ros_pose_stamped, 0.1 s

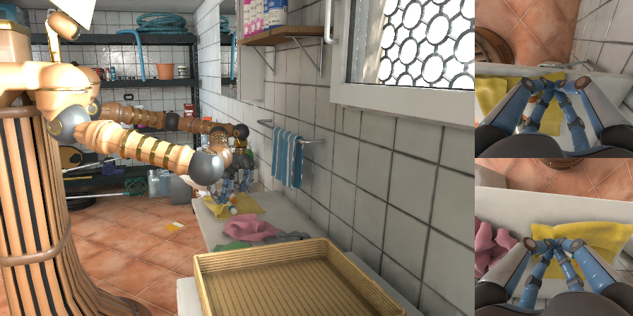R 609 -54 68, 0 0 -100, 68 73 0, 2, tips 0 -11 179, 9 0 178, -1 11 178, -13 3 180. L 768 133 40, 0 1 -100, 68 73 0, 5, tips 0 14 177, 11 0 176, 0 -11 176, -11 1 176. Base. Camera 264 -1393 611, 29 92 -25, 95 -31 -1
right_pose: {position: {x: 0.6094, y: -0.0544, z: 0.0675}, orientation: {x: -0.368, y: -0.930, z: -0.002, w: 0.002}}
right_gripper: {position: 0.0023}
right_thumb: {thumb_x: 0.0000, thumb_y: -0.0105, thumb_z: 0.1787}
right_index: {index_x: 0.0088, index_y: 0.0004, index_z: 0.1783}
right_middle: {middle_x: -0.0010, middle_y: 0.0114, middle_z: 0.1780}
right_ring: {ring_x: -0.0127, ring_y: 0.0028, ring_z: 0.1796}
left_pose: {position: {x: 0.7677, y: 0.1326, z: 0.0402}, orientation: {x: -0.368, y: -0.930, z: -0.002, w: 0.002}}
left_gripper: {position: 0.0055}
left_thumb: {thumb_x: 0.0000, thumb_y: 0.0137, thumb_z: 0.1766}
left_index: {index_x: 0.0112, index_y: 0.0004, index_z: 0.1759}
left_middle: {middle_x: 0.0000, middle_y: -0.0113, middle_z: 0.1760}
left_ring: {ring_x: -0.0109, ring_y: 0.0005, ring_z: 0.1761}
base: {forward: 0.0000, left: 0.0000, turn_left: 0.000}

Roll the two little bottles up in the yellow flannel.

right_pose: {position: {x: 0.6093, y: -0.0543, z: 0.0676}, orientation: {x: -0.368, y: -0.930, z: -0.002, w: 0.002}}
right_gripper: {position: 0.0000}
right_thumb: {thumb_x: 0.0000, thumb_y: 0.0044, thumb_z: 0.1695}
right_index: {index_x: -0.0127, index_y: -0.0002, index_z: 0.1639}
right_middle: {middle_x: 0.0000, middle_y: -0.0095, middle_z: 0.1648}
right_ring: {ring_x: 0.0113, ring_y: 0.0001, ring_z: 0.1648}
left_pose: {position: {x: 0.7612, y: 0.1296, z: 0.0555}, orientation: {x: -0.368, y: -0.930, z: -0.002, w: 0.003}}
left_gripper: {position: 0.0137}
left_thumb: {thumb_x: 0.0000, thumb_y: 0.0166, thumb_z: 0.1790}
left_index: {index_x: 0.0165, index_y: 0.0004, index_z: 0.1787}
left_middle: {middle_x: 0.0002, middle_y: -0.0169, middle_z: 0.1787}
left_ring: {ring_x: -0.0163, ring_y: -0.0001, ring_z: 0.1787}
